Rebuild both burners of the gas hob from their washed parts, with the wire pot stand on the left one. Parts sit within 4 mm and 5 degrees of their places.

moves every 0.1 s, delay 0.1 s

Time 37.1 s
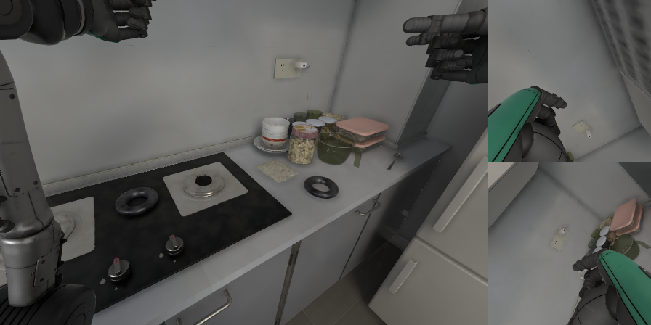C531 R560495333421502562561513578072t515488623i515606624m506544574r490540566l479539559e609571267 L469484345576489564564499423072t515512623i515394624m506457574r490460566l479461559e442573277 E490520

B508483469
B505490481
B502496492
hold
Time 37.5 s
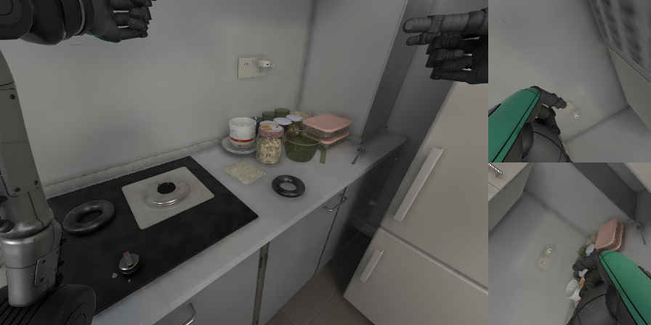C531 R560495333421502562561513578072t515488623i515606624m506544574r490540566l479539559e607571268 L469484345576489564564499423072t515512623i515394624m506457574r490460566l479461559e440573275 E490520

hold
hold
hold
hold
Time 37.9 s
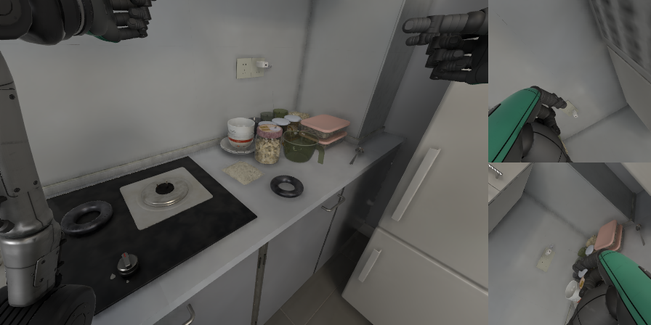C531 R559495333421502562561512578072t515488623i515606624m506544574r490540566l479539559e608571269 L469484345576489564564499423072t515512623i515394624m506457574r490460566l479461559e441573275 E490520

hold
hold
E506509
E520530
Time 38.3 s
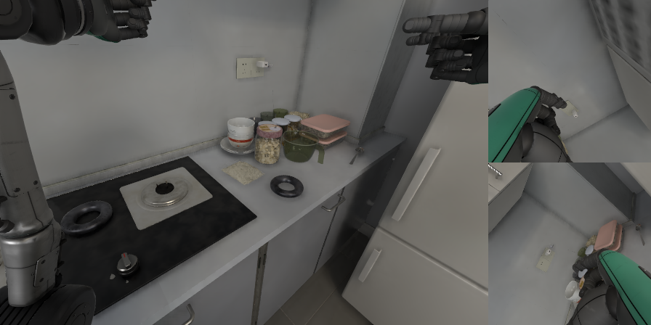C531 R560494333421502562562512578072t515488623i515606624m506544574r490540566l479539559e608571269 L469484345576489564564499423072t515512623i515394624m506457574r490460566l479461559e441573275 E490520

E534552
E539559
E530545
hold
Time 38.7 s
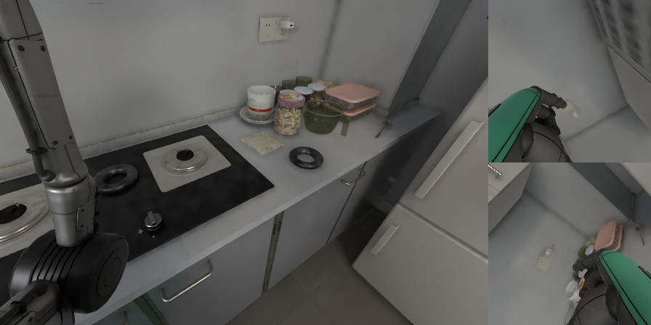C541 R571491328428502570569512571072t515488623i515606624m506544574r490540566l479539559e612567259 L482481349582489555556499417072t515512623i515394624m506457574r490460566l479461559e446569283 E497530

hold
hold
hold
hold
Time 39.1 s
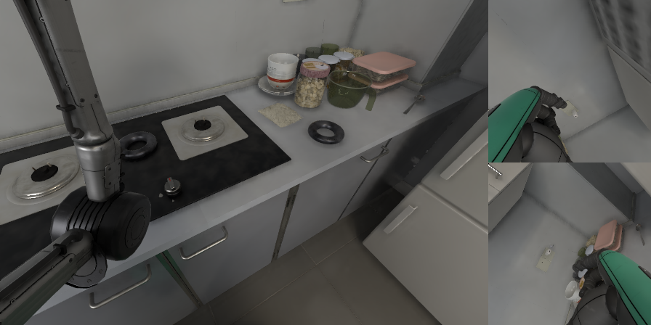C546 R576489325433502574573512567072t515488623i515606624m506544574r490540566l479539559e613565253 L489479351586489551551499414072t515512623i515394624m506457574r490460566l479461559e450567287 E500535

hold
R500509506498501498500t500502501i500498501 L492510501497498502500t500498501i500502501e482503499
R500519513496502497500t500507502i500493502 L483521503495495504500t500493502i500507502e463505498
R499528519494503496500t500512501i500488501 L474531505492493505500t500488501i500512501e449505494
R498533522492503495500t500513500i500489500 L469537507491492506500t500487500i500511500e451506490
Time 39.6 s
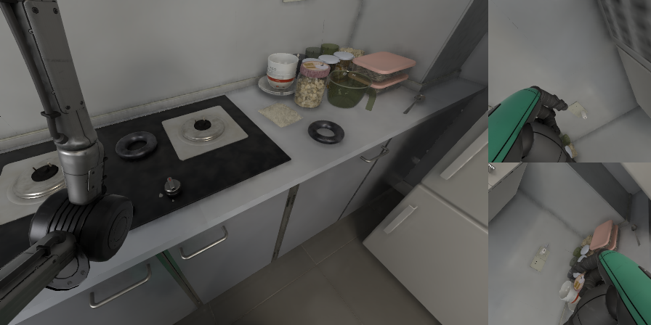C546 R577496330435509575576513564062t515494625i515597626m506544574r490540566l479539559e613567251 L483487353582496557557495418061t515506625i515403626m506457574r490460566l479461559e436569286 E500535

R499535524492504494500t500509500i500492499 L468538506490492506500t500491500i500508499e470511487
R500537524492504493500i499491499 L469539506490492507500i499509499e484514487
R501537524492504494500i499488500 L469538506490492507500i499512500
R500537525491504494500t500502498i500494500 L469539507490491507500t500498498i500506500
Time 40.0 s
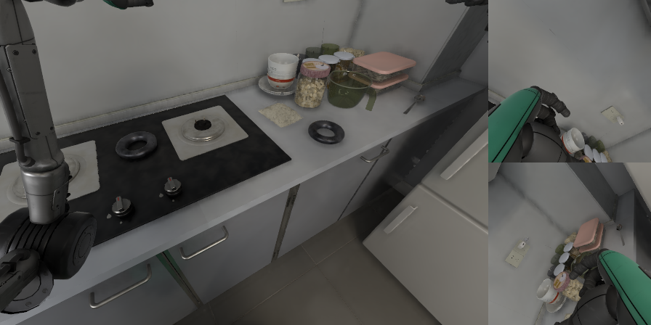C546 R577510339439522576580513559046t515504626i515586625m506544574r490540566l479539559e613568249 L471502355576510565565491425045t515496626i515414625m506457574r490460566l479461559e428573281 E500535

R499536525491504494500t500508499i500495500 L468538507490491507500t500492499i500505500
R499536524492504494500t500510500 L468538508490491507500t500490500
R500537524492504494500t500503500i500494500 L468538508490491506500t500497500i500506500r500500499
R500537525492504494500t501516498i502481497m500500497r500500498l500500498 L469539507490491506500t501484498i502519497m500500497r500499498l500500498
